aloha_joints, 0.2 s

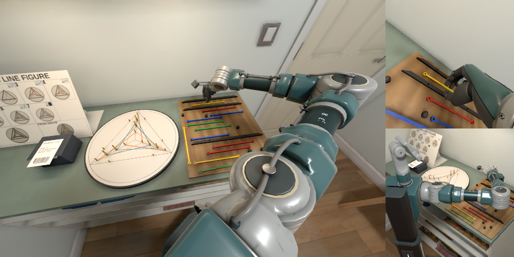R joints 71 98 -81 110 53 -55 61, 453 -514 74, 5 -4 -100, 82 -56 6, 9, tips 16 35 123, 23 59 125, 6 60 124, -10 40 65, -21 39 58. Torso joints 631. Base. Head -45 51. Camera 105 -59 526, 44 -44 -78, -71 -71 0
[1.239, 1.705, -1.418, 1.918, 0.929, -0.964, 1.068, 0.10, 0.016, 0.035, 0.123, 0.023, 0.059, 0.125, 0.006, 0.060, 0.124, -0.010, 0.040, 0.065, -0.021, 0.039, 0.058, 0.631, 0.000, 0.000, 0.000, -0.784, 0.892]

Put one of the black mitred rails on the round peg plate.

[1.279, 1.760, -1.523, 1.873, 0.922, -0.858, 1.036, 0.17, 0.015, 0.031, 0.124, 0.023, 0.063, 0.126, 0.007, 0.062, 0.125, -0.010, 0.041, 0.066, -0.021, 0.039, 0.059, 0.631, 0.000, 0.000, 0.000, -0.782, 0.891]
